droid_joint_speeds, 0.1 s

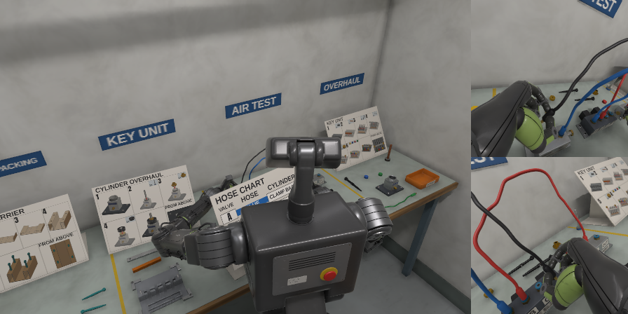R joints 26 24 -20 70 21 -16 73, 682 -247 91, 62 61 -48, 76 -63 17, 1, tips 19 35 106, 19 57 106, 6 45 63, -10 43 55, -22 42 50. L joints 51 32 -65 81 38 -24 83, 633 41 141, 20 -78 -60, -98 -18 -10, 2, tips 17 -35 106, 19 -57 107, 7 -45 62, -10 -43 56, -22 -41 51. Torso joints 472. Base. Camera -531 252 1055, 84 -14 -52, -20 -98 -5

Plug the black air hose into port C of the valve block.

[0.04, -0.40, 0.25, -0.09, -0.41, -0.13, -0.02, 1.00, 0.000, 0.000, 0.000, 0.000, 0.000, 0.000, 0.000, 0.000, 0.000, 0.000, 0.000, 0.000, 0.000, 0.000, 0.000, 0.00, 0.00, -0.01, -0.01, 0.01, 0.01, -0.01, 1.00, 0.000, 0.000, 0.000, 0.000, 0.000, 0.000, 0.000, 0.000, 0.000, 0.000, 0.000, 0.000, 0.000, 0.000, 0.000, 0.000, 0.000, 0.000, 0.00]
